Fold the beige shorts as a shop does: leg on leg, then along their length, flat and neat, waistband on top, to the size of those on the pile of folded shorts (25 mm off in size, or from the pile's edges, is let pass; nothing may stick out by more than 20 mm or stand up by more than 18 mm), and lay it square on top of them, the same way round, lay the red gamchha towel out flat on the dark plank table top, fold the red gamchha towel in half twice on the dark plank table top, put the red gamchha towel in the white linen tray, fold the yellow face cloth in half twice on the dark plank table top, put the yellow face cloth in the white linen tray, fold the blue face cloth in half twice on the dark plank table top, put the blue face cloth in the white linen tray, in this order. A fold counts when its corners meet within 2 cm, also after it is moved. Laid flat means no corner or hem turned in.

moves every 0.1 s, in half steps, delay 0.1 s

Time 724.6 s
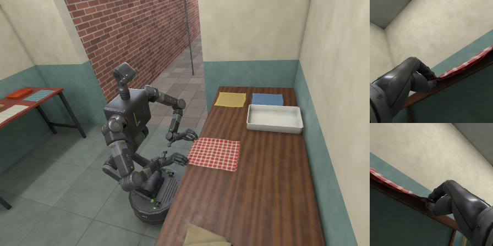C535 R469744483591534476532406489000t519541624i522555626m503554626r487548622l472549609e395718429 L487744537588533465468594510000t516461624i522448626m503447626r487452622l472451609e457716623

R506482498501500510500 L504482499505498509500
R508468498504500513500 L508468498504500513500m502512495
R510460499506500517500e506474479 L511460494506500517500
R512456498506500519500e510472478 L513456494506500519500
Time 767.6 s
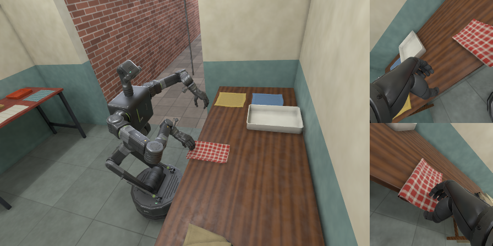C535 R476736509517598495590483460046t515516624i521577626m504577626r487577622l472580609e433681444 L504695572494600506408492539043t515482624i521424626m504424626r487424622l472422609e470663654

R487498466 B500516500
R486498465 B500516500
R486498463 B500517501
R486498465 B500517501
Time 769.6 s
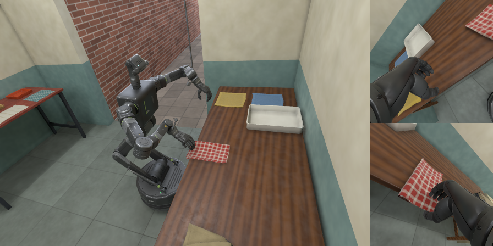C535 R475736510517598495590483460046t515516624i521577626m504577626r487577622l472580609e418675449 L511695596494600506408492539043t515482624i521424626m504424626r487424622l472422609e477663678

R497500499498498494500
R496502501495496491500
R492504502493494485500
R490504503491492480500
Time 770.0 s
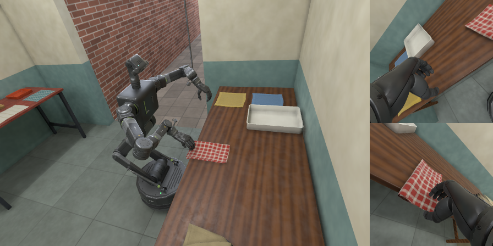C535 R475736509521598493590478462046t515516624i521577626m504577626r487577622l472580609e418676449 L511695596494600506408492539043t515482624i521424626m504424626r487424622l472422609e477663678

R490506503490492476500
R490506503490492476500
R492506502490494476500
R492508502490496476500e502522506
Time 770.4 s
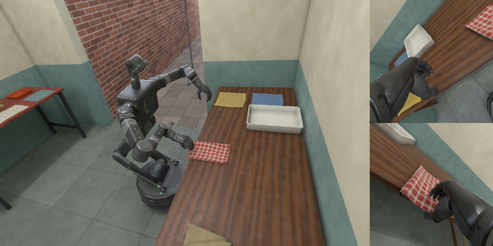C535 R474737510536593488587462469046t515516624i521577626m504577626r487577622l472580609e417681449 L511695596494600506408492539043t515482624i521424626m504424626r487424622l472422609e477663678

R492508502490496476500
R492508502492496475500
R492510502491498473500
R492510502491500473500t500499500m500501500r500501500e494544513
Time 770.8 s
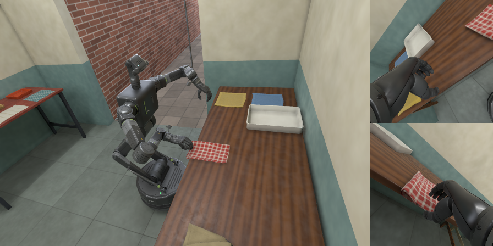C535 R474739510551585484580447474046t515516624i521577626m504577626r487577622l472580609e416686450 L511695596494600506408492539043t515482624i521424626m504424626r487424622l472422609e477663678

R492512502490500470500e483554514
R492514501490500470500e475558513
R492514501489500468500e471558516
R492514502489500468500i500501500l500501500e472556518
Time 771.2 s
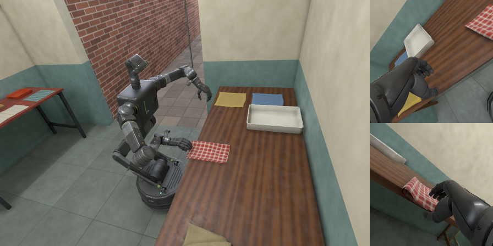C535 R473741510567571478568430478047t515516624i521577626m503578626r487578622l472580609e414695452 L511695596494600506408492539043t515482624i521424626m504424626r487424622l472422609e477663678

R492512502489500466500e472552518
R492514502489500468500e472548518
R492514502490500470500e472544518
R494512500493500471500t500499500r500501500e472540518
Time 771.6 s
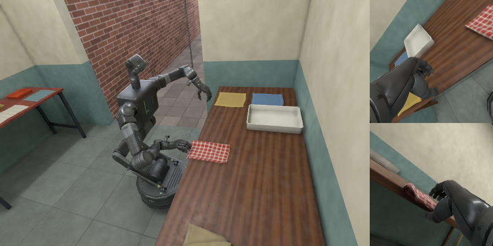C535 R472743511581553474551415484048t515516624i521578626m503578626r487578622l472581609e408706456 L511695596494600506408492539043t515482624i521424626m504424626r487424622l472422609e477663678

R494510500494500475500e471536516
R496508501493500479500e473532515
R496506501495500485500e478526511
R500504500496500489500
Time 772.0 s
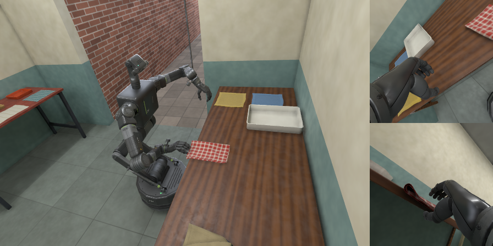C535 R472745511588538471536407488048t515515624i521578626m503578626r487579622l472581609e403713459 L511695596494600506408492539043t515482624i521424626m504424626r487424622l472422609e477663678

R515500495e487510504
R530492490
R539490485
R539490485
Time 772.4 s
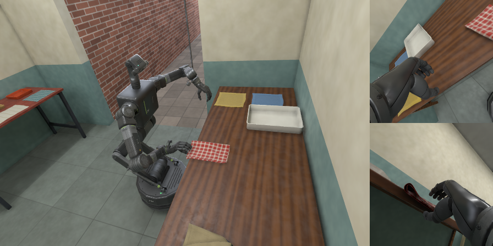C535 R475744510589534471533406489049t515515624i521578626m503578626r487579622l472581609e400715460 L511694596494600506408492539043t515482624i521424626m504424626r487424622l472422609e477663678

R526494489
hold
R500498500
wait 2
Rt500501500i500499500m501499500r500499500l500499500
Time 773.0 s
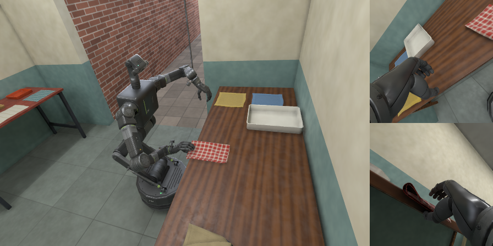C535 R480743508589535471533406489048t515515624i521578626m504578626r487579622l472581609e402714460 L511695596494600506408492539043t515482624i521424626m504424626r487424622l472422609e477663678

hold
R498500501499500498500r500496500l500496500
R496500501t501509499i500495499m500497499
Rt500502500i500497500m500497500l500499500
R496498501t500504500i500495500m500495500r500496500l500496500
Rt500503500i500496500m500495500r500495500
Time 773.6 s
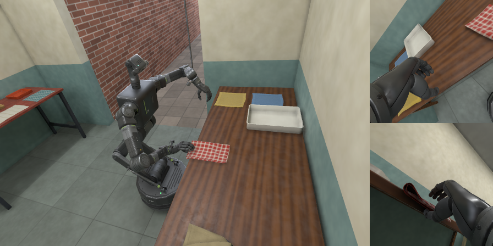C535 R480744508590534471532406490040t515520624i521574625m504575625r487575622l472577609e402714460 L511695596494600506408492539043t515482624i521424626m504424626r487424622l472422609e477663678

R496500501t500503500i500495500m500495500r500495500l500496500
R496500499t500503500i500495500m500495500r500494500l500496500
R496500499t500503500i500496500m500495500r500495500l500495500
Rt500508500i500495500m500495500r500494500l500495500
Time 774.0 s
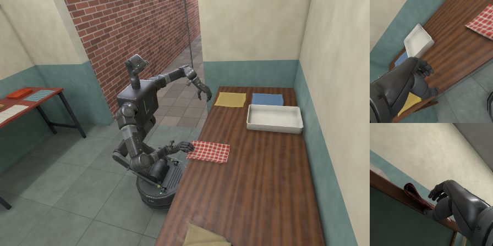C535 R479744509590534471532406490031t515523624i521569625m504569625r487569622l472572609e402715460 L511695596494600506408492539043t515482624i521424626m504424626r487424622l472422609e477663678

R496500501t500503500i500495500m500495500r500495500l500495500
Rt500507500i500495500m500495500r500494500l500494500
Rt500503500i500495500m500495500l500494500
R498498501t500503500i500495500m500495500r500494500l500494500
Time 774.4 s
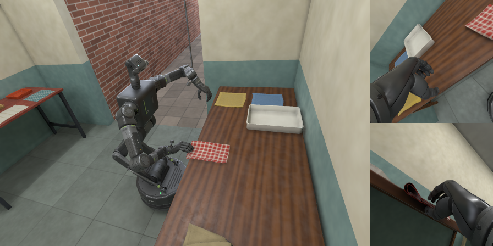C535 R479744509590534471532406490019t515529624i521563625m504562625r487562622l472566610e401715460 L511695596494600506408492539043t515482624i521424626m504424626r487424622l472422609e477663678

R496498501t500503500i500495500m500495500l500495500
Rt500504500i500495500m500495500r500494500l500494500
R496500501t500504500i500495500m500495500r500494500l500494500
Rt500504500i500494500m500495500r500494500l500494500
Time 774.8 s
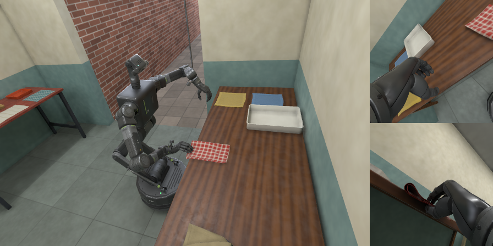C535 R478744509590534471532406490008t515533624i521556626m504556626r487555622l472558610e401715460 L511695596494600506408492539043t515482624i521424626m504424626r487424622l472422609e477663678

Rt500504500i500494499m500494499r501493499l501494500
Rt500506500i500492498m500493499r501494499l501495499
Rt500507500m500492499
Rt501513496i499491497m500494497r501495498
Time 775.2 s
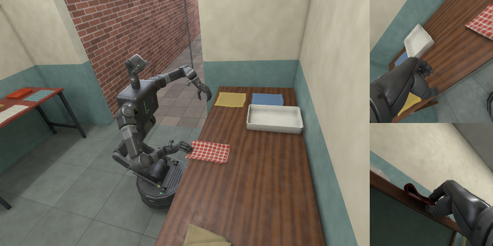C535 R478744509590533471532406490005t515534625i521553626m504553627r487551623l473550609e401715460 L511694596494600506408492539043t515482624i521424626m504424626r487424622l472422609e477663678

Rt502528489i498483493m501490494r501493497
R499504498t504539480i498477489m501486492r502492496
Rt505539481i498476489
hold
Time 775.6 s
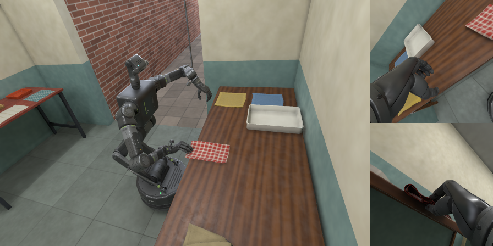C535 R478743509590533471531406490002t515536625i520553626m504553627r487551623l473549609e401715460 L511695596494600506408492539043t515482624i521424626m504424626r487424622l472422609e477663678

hold
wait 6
R504492499501500504500
R509476495502500506500
R516454493505500509500e508472479
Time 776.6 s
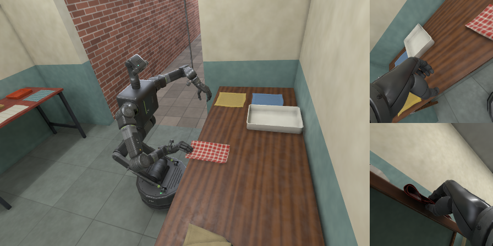C535 R478743509590533471532406490001t516536625i522552626m503552627r487551623l473549609e401715460 L511695596494600506408492539043t515482624i521424626m504424626r487424622l472422609e477663678

R524438490506500511500
R532428489504500511500t504539480r500497498
R532430489504498511500
R532430489504500511500
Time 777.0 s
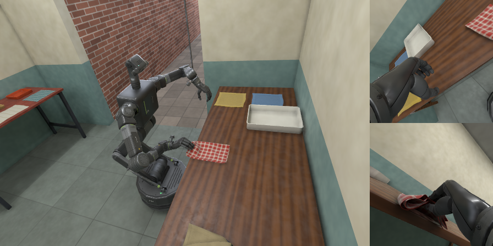C535 R483733507587541472539409487000t516536626i522551626m503549626r488546621l473549609e403709456 L511694596494600506408492539043t515482624i521424626m504424626r487424622l472422609e477663678

R534432489504500511500m502488494e517460482
R537434490504500511500t503540480e522458484
R539434489504500511500e523458486
R541436491504500511500t503541480e522462489
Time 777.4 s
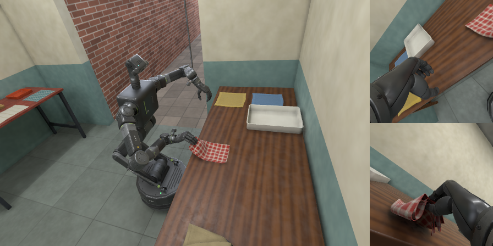C535 R490720505583548473546412485000t517535626i522551626m502547625r488545620l473549609e405701452 L511694596494600506408492539043t515482624i521424626m504424626r487424622l472422609e477663678

R541438489504500511500e522462491
R543436490503500510500e523462493
R543438490503500510500e525460492
R545438490504500511500
